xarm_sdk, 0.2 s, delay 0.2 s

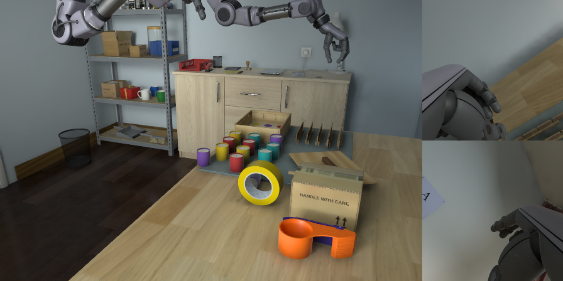R 475 -244 548, 80 -29 -53, 53 -8 84, 96, tips 15 -12 123, 26 105 124, 5 106 125, -16 106 122, -40 102 103. L 633 373 332, 0 0 -100, -98 -21 0, 16, tips 15 -32 125, 22 -62 125, 5 -62 125, -11 -40 66, -27 -37 60. Base. Camera 949 -989 496, -51 79 -35, 84 54 -2
right.set_servo_cartesian([474.8, -243.6, 547.6, 122.2, 5.3, 73.6])
right.set_gripper_position(850)
right.move_thumb(15.0, -12.0, 123.1)
right.move_index(25.9, 105.4, 124.4)
right.move_middle(5.0, 106.3, 125.3)
right.move_ring(-16.1, 106.2, 121.7)
right.move_little(-39.7, 102.0, 103.2)
left.set_servo_cartesian([633.1, 373.4, 332.0, -179.9, 0.2, -77.7])
left.set_gripper_position(139)
left.move_thumb(15.4, -31.5, 124.8)
left.move_index(21.8, -62.2, 125.2)
left.move_middle(5.0, -62.3, 125.4)
left.move_ring(-11.3, -40.0, 66.0)
left.move_little(-27.0, -37.5, 59.6)
base.move(0.0, 0.0, 0.0)

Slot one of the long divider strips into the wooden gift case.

right.set_servo_cartesian([475.1, -244.9, 547.7, 122.2, 5.4, 73.5])
left.set_servo_cartesian([632.8, 371.4, 331.3, -179.9, 0.0, -77.7])
left.set_gripper_position(143)
left.move_thumb(15.4, -31.3, 124.9)
left.move_index(21.7, -62.8, 125.6)
left.move_middle(5.0, -62.4, 125.6)
left.move_ring(-11.3, -40.0, 66.1)
base.move(3.1, 25.3, -2.0)
